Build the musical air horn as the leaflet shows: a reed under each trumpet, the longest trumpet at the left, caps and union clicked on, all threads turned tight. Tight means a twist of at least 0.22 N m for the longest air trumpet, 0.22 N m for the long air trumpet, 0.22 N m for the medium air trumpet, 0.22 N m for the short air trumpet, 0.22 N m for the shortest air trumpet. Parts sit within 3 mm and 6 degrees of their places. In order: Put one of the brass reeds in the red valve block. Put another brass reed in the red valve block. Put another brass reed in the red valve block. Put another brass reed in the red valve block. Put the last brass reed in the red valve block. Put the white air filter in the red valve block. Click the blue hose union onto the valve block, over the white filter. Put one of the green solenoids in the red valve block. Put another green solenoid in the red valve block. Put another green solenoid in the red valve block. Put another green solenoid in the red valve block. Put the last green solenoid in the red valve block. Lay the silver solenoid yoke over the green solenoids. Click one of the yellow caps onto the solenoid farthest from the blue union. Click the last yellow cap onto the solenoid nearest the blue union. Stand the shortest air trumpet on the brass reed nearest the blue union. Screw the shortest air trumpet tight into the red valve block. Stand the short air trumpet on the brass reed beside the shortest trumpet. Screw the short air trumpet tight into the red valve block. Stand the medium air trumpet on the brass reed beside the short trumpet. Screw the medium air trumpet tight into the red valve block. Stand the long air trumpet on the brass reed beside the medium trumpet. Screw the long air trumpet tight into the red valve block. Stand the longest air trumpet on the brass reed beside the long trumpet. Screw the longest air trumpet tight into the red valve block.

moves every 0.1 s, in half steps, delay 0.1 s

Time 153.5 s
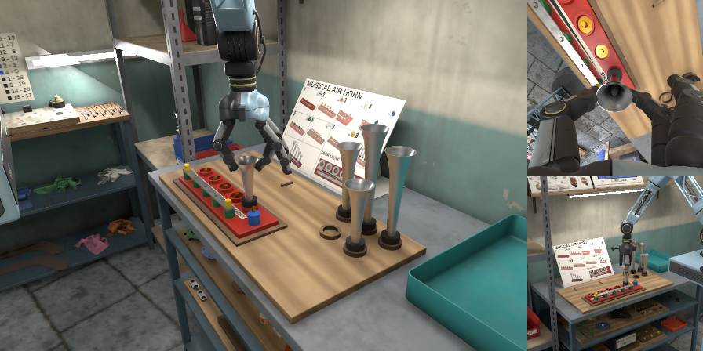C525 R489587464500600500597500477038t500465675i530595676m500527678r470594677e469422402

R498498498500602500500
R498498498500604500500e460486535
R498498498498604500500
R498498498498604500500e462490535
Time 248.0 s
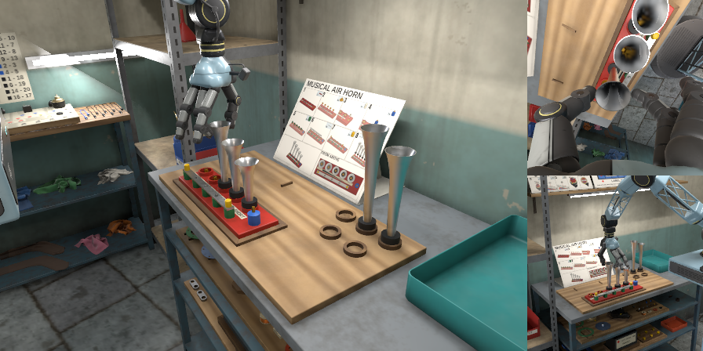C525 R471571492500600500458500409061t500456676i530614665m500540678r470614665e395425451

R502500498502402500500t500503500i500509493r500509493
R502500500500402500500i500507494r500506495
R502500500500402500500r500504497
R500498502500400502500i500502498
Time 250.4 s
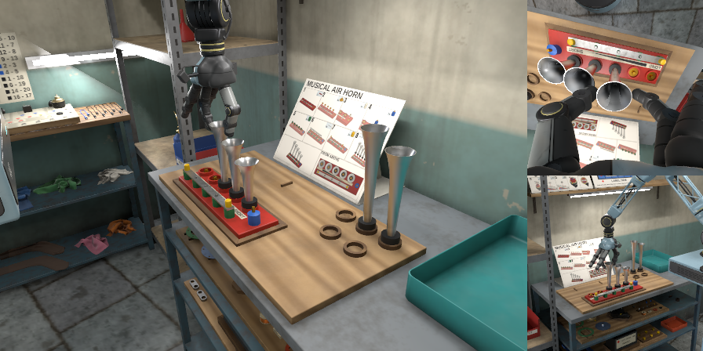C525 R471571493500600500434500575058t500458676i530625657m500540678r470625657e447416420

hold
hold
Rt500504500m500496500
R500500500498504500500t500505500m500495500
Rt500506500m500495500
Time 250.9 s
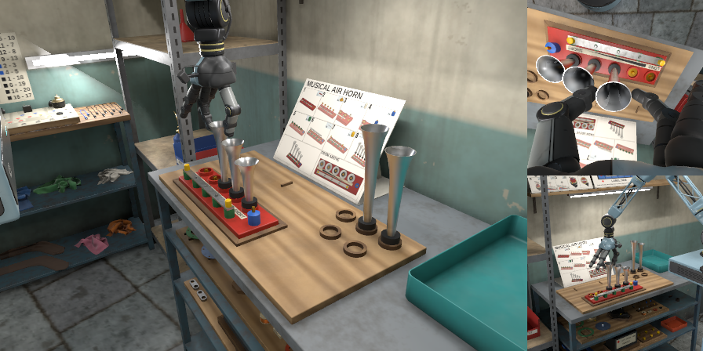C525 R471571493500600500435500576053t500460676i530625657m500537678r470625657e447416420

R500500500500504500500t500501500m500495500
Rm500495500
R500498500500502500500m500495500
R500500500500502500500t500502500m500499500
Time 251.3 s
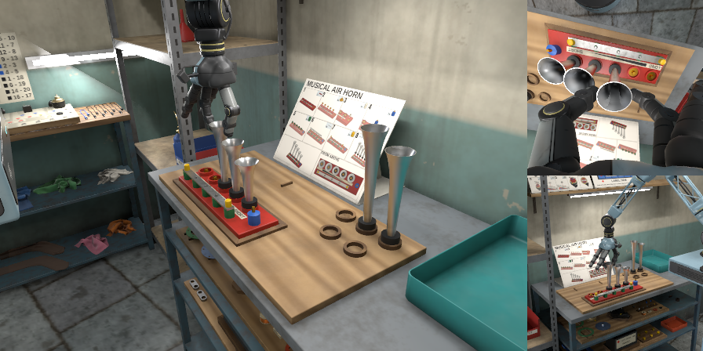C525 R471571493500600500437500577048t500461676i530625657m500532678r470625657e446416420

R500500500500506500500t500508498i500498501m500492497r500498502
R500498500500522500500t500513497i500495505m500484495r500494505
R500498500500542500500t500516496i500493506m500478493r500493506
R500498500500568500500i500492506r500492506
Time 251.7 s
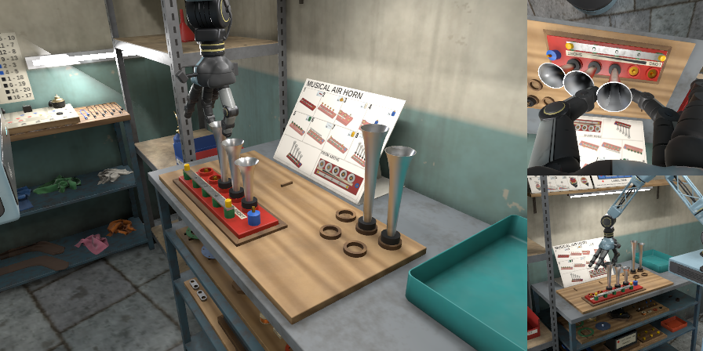C525 R471572493500600500450500587043t500464676i530621661m500530677r470620661e445415422

R502498500500590500500t500516496i500492506m500479493r500492506
R502498500500600498500i500492506r500492506
R502498500500602498500t500515496i500492505r500492505
R502498500500602500500i500492505m500478493r500492505
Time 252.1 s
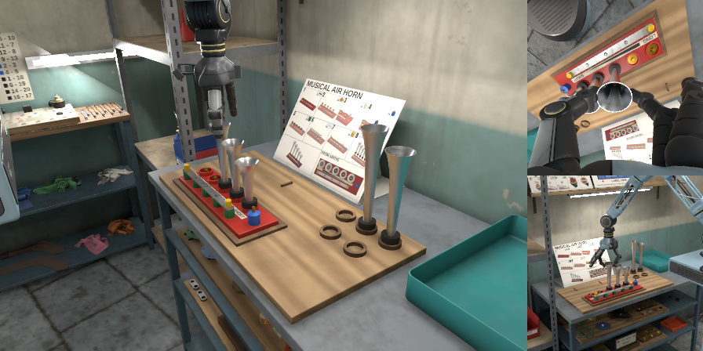C525 R471572493500600500509500600042t500465676i530612667m500530677r470612667e439415425

R502498500500600500500i500492505r500492505
R502498498498600498500i500492505r500492505
R502498498498600498500i500492504r500493504
R502498498500602500500
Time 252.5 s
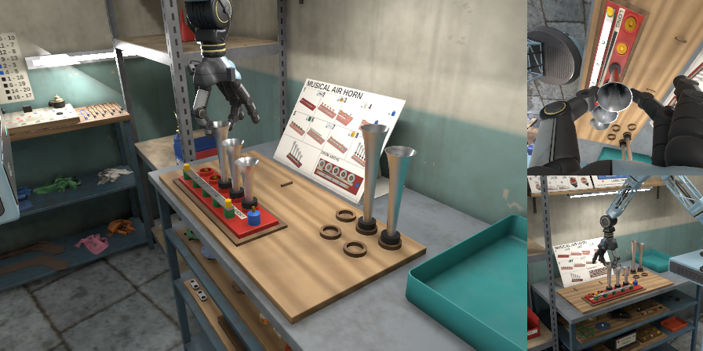C525 R471572493500600500581500559042t500465676i530601674m500530677r470601674e428415432

R502498496500602500500
R502498496498600500500i500496501r500498501
R502498496498600500500
R502498496498600500500
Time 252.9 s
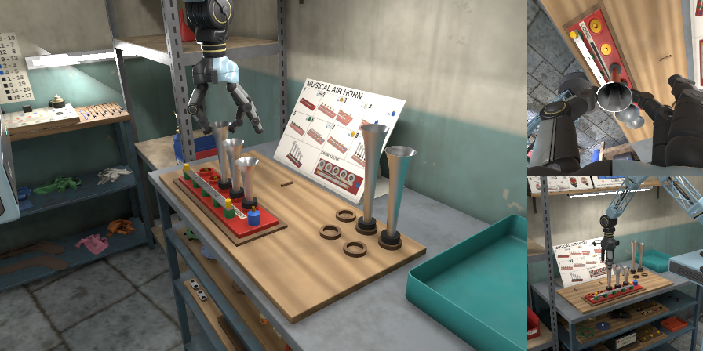C525 R472572493500600500599500487042t500465676i530595676m500530677r470598675e419416437

R500498494500600500500
R500498494500602498500
R498498494498598500500e448514528
R498498496498582500500
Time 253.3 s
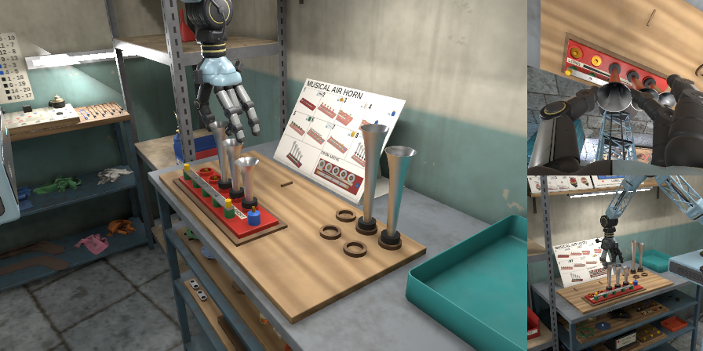C525 R472572493500600500564500423042t500464676i530594676m500530677r470598675e410418442

R498498496500564500500
R498496496500556500500
R498496496500556500500
R498498496498556500500
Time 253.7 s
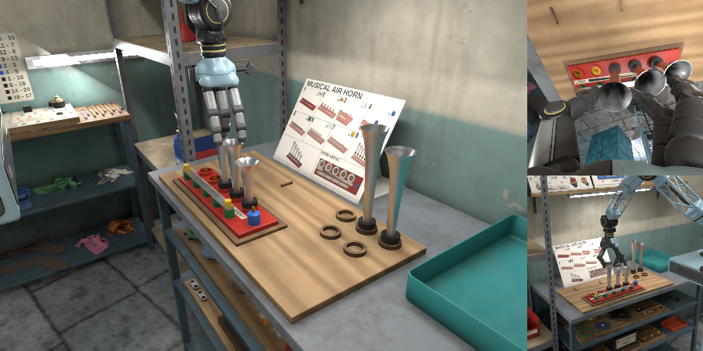C525 R471572492500600500528500404042t500464676i530594676m500530677r470598675e405420445

R498496496500554500500
R500496498500554500500
R500496498500554500500
R500496498500552500500
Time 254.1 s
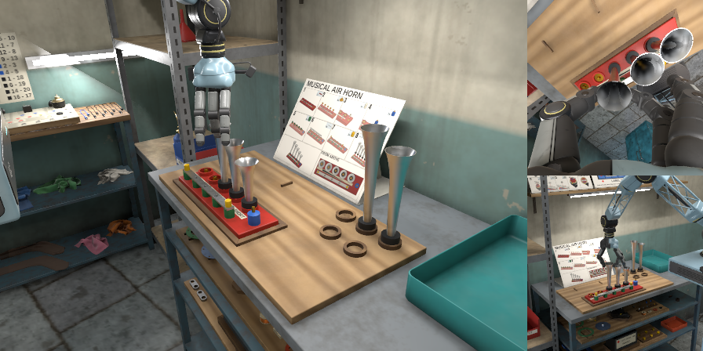C525 R471572492500600500484500401040t500465676i530594676m500528677r470598675e399423449

R500496498500550500500
R500496498500550500500
R500496498500546500500
R500496498500536500500
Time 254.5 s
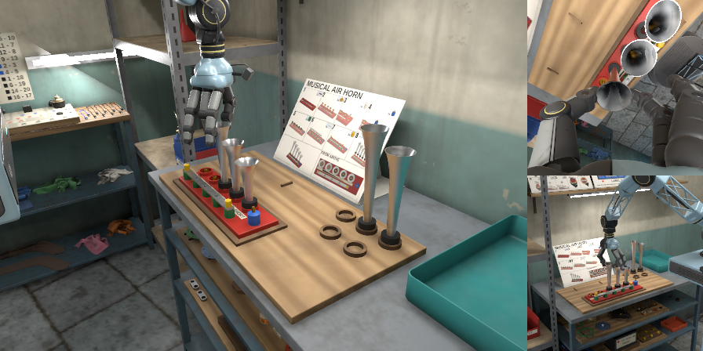C525 R471572492500600500451500413041t500465676i530594676m500529677r470598675e395426452

R500494498500528500500
R500494498500518500500
hold
hold
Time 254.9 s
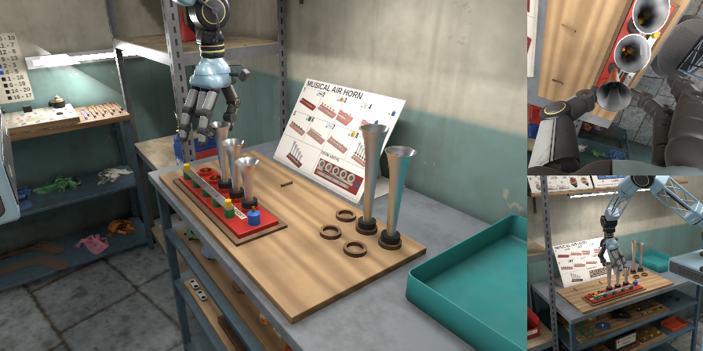C525 R471572493500600500442500419041t500464676i530594676m500529678r470598675e393427453

Rt500511497m500484495r500499500
Rt500504499m500495499
Rt500499500m500501500r500501500
Rr500501500
R502496496
Rt500500499m500500499
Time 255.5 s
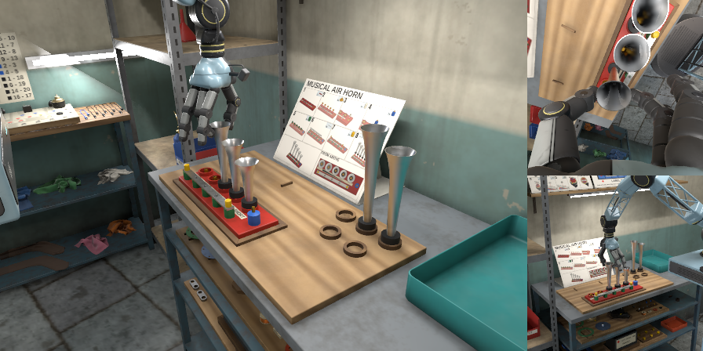C525 R471572492500600500441500419046t500462676i530594676m500532678r470598675e393427452

Rt500498500i500504498m500503500r500503498
Rt500494500i500512494m500509500r500511494
Rt500490500i500516491m500512500r500515491
Rt500486499i500520488m500512500r500515490
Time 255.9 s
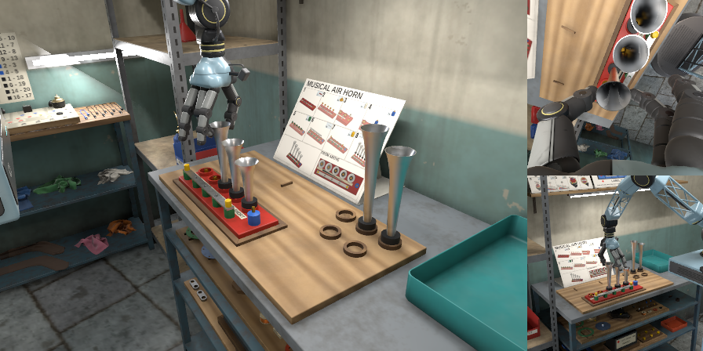C525 R471572492500600500440500420055t500458676i530601672m500537678r470605672e393427452

Rt500492500r500511492
Rt500498500i500510493r500511491
R500496500t500502500i500508494r500509493
R500476500i500507495
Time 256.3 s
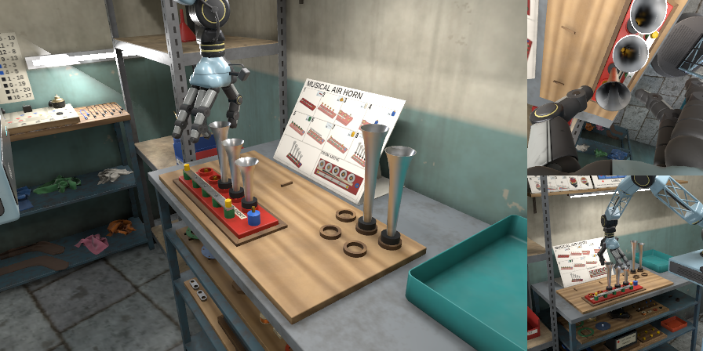C525 R471572492500600500440500420074t500449676i530619662m500546678r470620661e393427452

R502454498r500503497
R508434493500492500500
R519428489500480500500r500501499e498464468
R540430477500466500500i500501499
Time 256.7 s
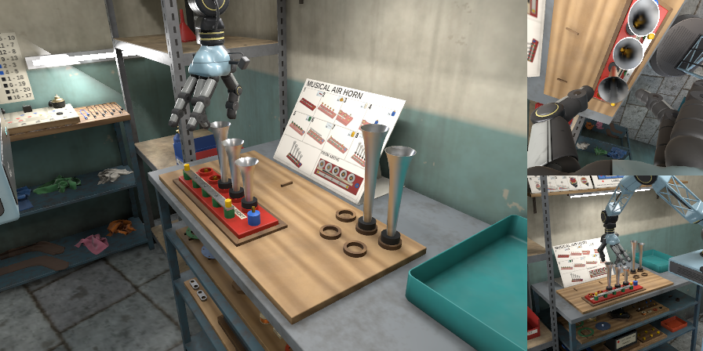C525 R472561491500600500444500417072t500451676i530624658m500546678r470624658e392420446

R560436464498458500500
R575446452498450502500
R580456448498442502500i500502498
R580466446498438500500
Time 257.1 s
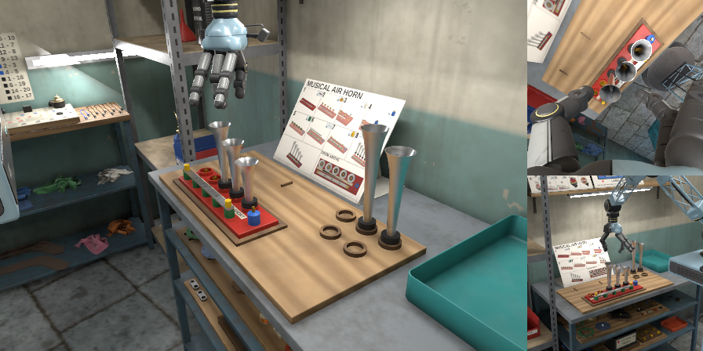C525 R485548483500600499474499403072t500451676i530623659m500546678r470625657e402413438

R576474446498438500500
R574478449498438500500
R572484449498438500500
R571488451500438500500
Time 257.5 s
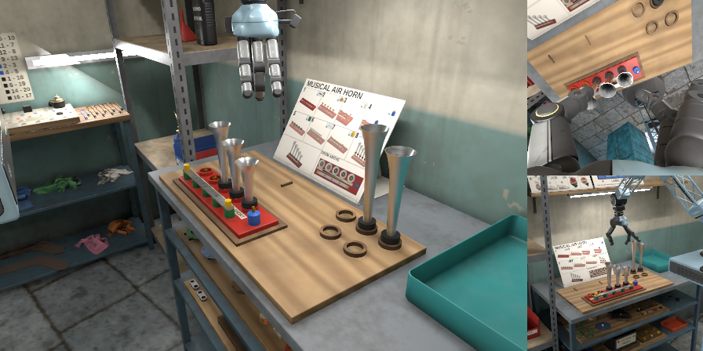C525 R501543472500600498521498402072t500451676i530623659m500546678r470625657e415410431

R569490453500440500500
R569494451500440498500
R567498451500438498500
R567498453500438498500
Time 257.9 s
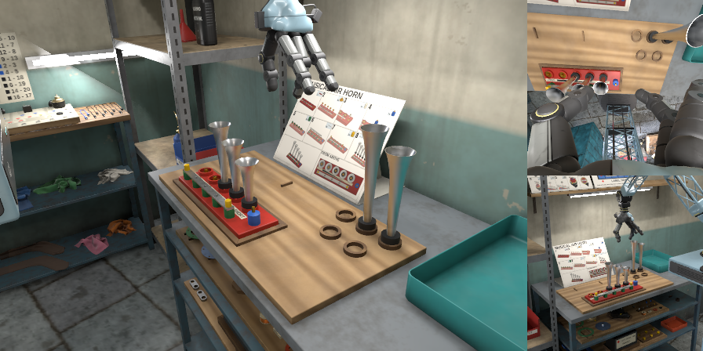C525 R514541463502600498558497418072t500451676i530623659m500546678r470625657e425409426

R569500451500438498500
R569502451500438498500
R569504451500438498500e552506472
R571508449500438498500
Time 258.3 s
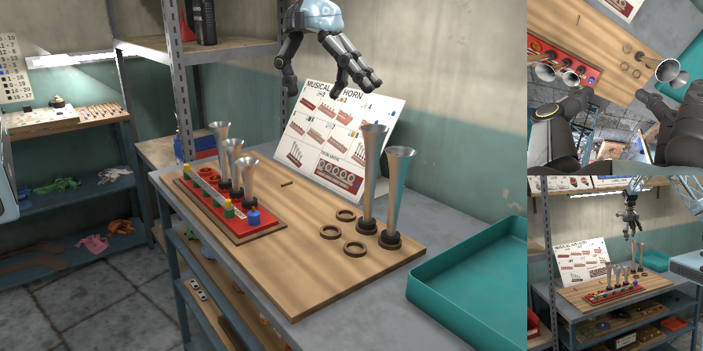C525 R531541451504600498591496459072t500451676i530623659m500546678r470625657e439409417

R572512449500438498500
R576516446500438498500
R578522444502440498500
R580528444502442498500
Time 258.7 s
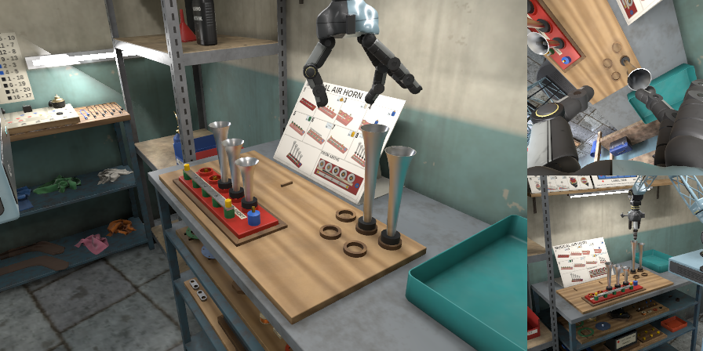C525 R547544440505600500600495504072t500451676i530623659m500546678r470625657e453413410

R580536444502444498500
R573546453502452498500
R560552464502460498500
R537552479502472498500
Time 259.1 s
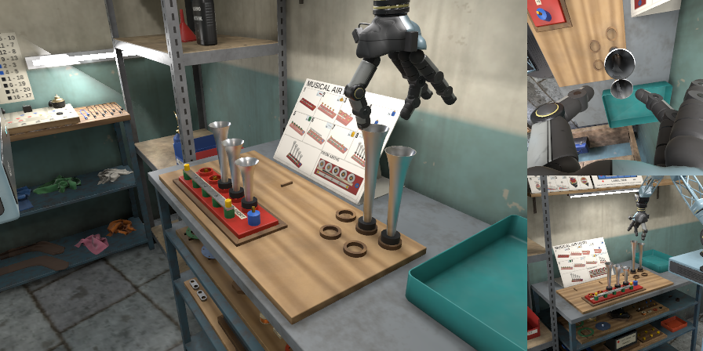C525 R563553429505600502591494542072t500451676i530623659m500546678r470625657e468420402

R519546491502482498500
R506528496
R500510500
hold
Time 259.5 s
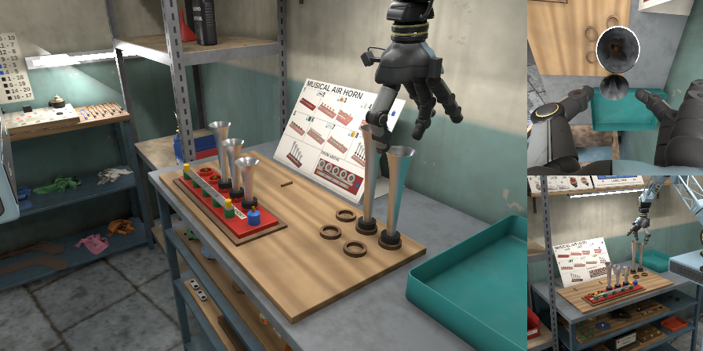C525 R567561427506600504585493552072t500451676i530623659m500546678r470625657e472424400

hold
R502520500
R504542500
R504552500
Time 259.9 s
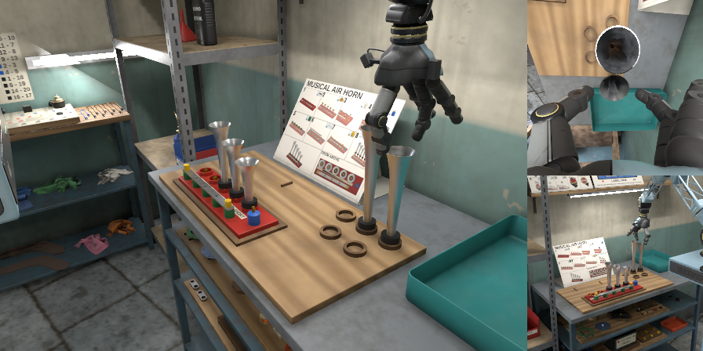C525 R567564427506600504585493552072t500451676i530623659m500546678r470625657e474426401

R504546500
R500528500
hold
hold
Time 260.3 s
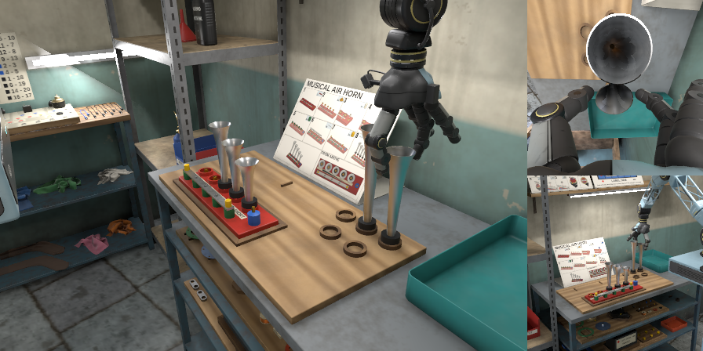C525 R568572427506600504585493552072t500451676i530623659m500546678r470625657e477430402

hold
Rt500504500i500502498m500497500
Rt500505500m500495500
Rt500505500
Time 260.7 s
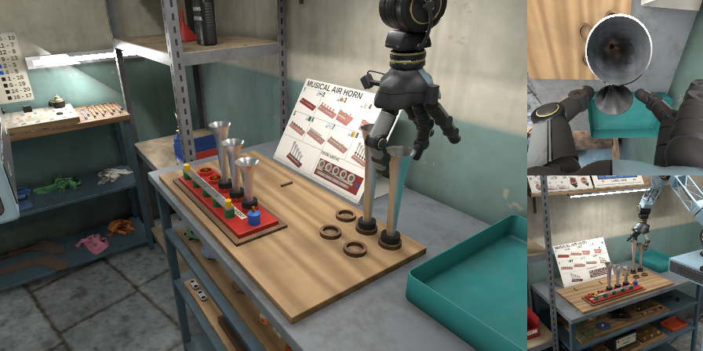C525 R568572428506600504585493552068t500453676i530622659m500544678r470625657e477429402

Rt500505500m500495500
Rt500505500m500495500
Rt500505500m500495500
Rt500505500m500495500
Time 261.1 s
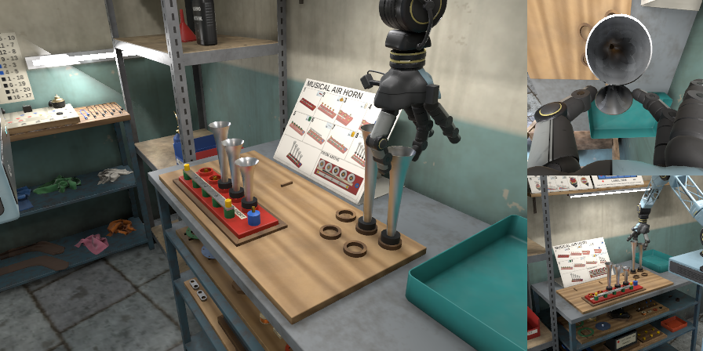C525 R568572428506600504585493552057t500458676i530622660m500539678r470625657e477429402

Rt500505500m500495500
Rt500505500m500495500
Rt500505500m500495500
Rt500505500m500495500
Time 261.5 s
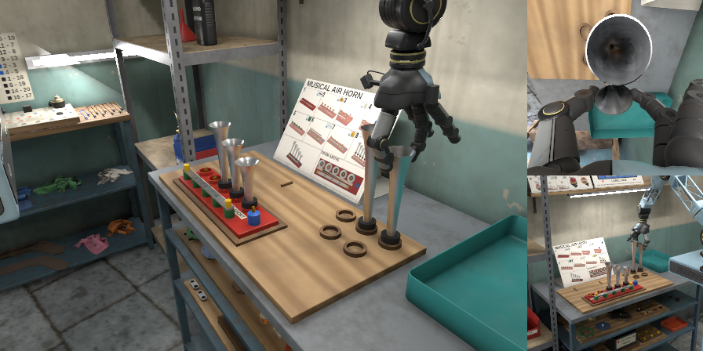C525 R568572428506600504585493552046t500463676i530622660m500533678r470625657e477429402

Rt500505500m500495500
Rt500503499m500494498
Rt500512497i500499500m500480494r500494505
Rt500521493i500496503m500467487r500493506
Rt500525491i500493506m500464485r500493506
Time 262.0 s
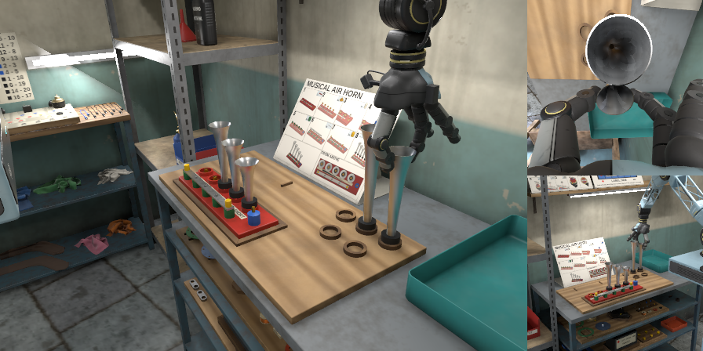C525 R568572428506600504585493552040t500466676i530619662m500529678r470622659e477429402

R500492498t500526491i500494504m500464485r500492506
R500478498i500495503r500492506
R494462498i500496503r500492506
R486448495i500492505r500492505
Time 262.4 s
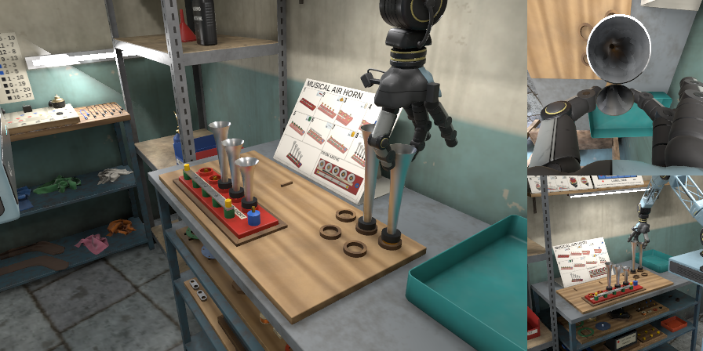C525 R568569427506600504585493552039t500467675i530610668m500529677r470613667e475427401

R465438492t500524492i500493504r500492505
R441432492i500497502r500493504
R420434502i500497501r500493504e426436497
R409440521e420440504
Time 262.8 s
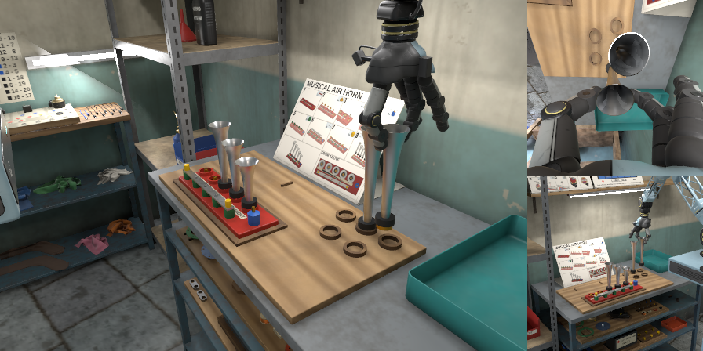C525 R558556426507600504585492551039t500467675i530605672m500529677r470604672e463415399

R409452543r500495502
R414460556i500496502
R419466568498496502500i500494503r500497501
R424470580498492502500r500497501
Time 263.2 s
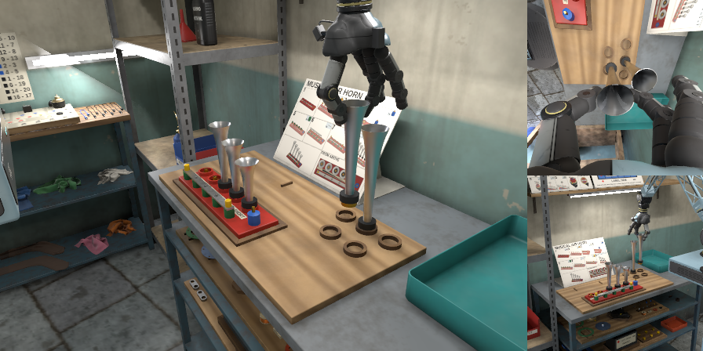C525 R542547433507600504585492551039t500467675i530601673m500529677r470598675e451407400

R430474585498488502500
R436478589500484502500
R438482591500480500500
R440486593500478500500
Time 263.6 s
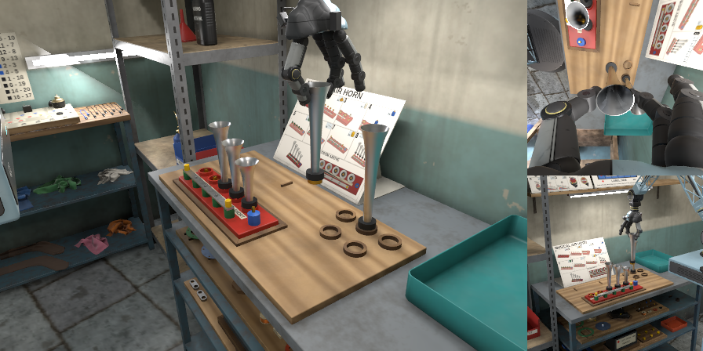C525 R525541453506600504580493560039t500467675i530596676m500529677r470595676e440403405

R441488595500478502500
R441490595500476502500
R439494593500474500500
R439496593500474500500
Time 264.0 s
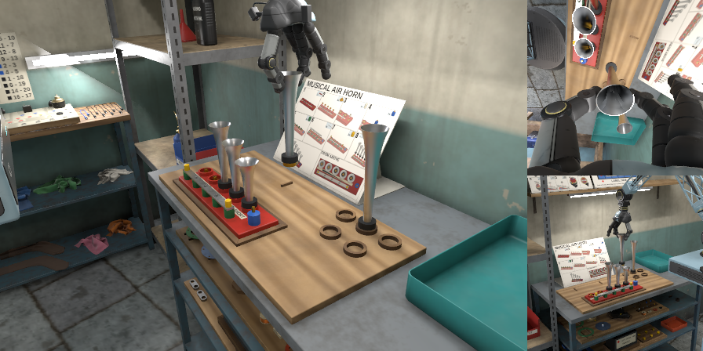C525 R514539471505600505570493571039t500467675i530596676m500529677r470595676e436403409

R434500591502474500500
R432504589502476502500
R428508581502476502500
R423514578500476500500e475512536
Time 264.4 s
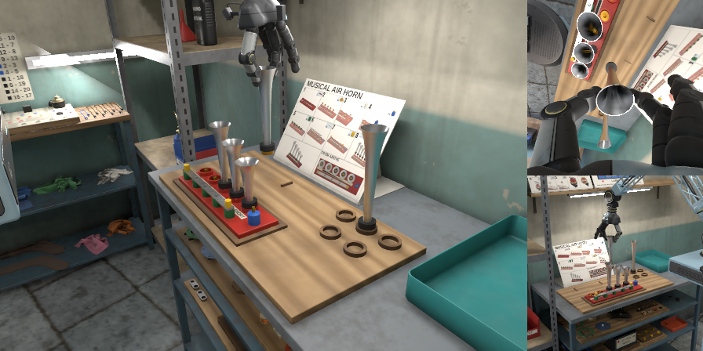C525 R498539493503600506554493584039t500467675i530596676m500529677r470595676e432406417

R415520568500476500500
R408526557500478500500
R409534539502482500500
R411544520502486500500
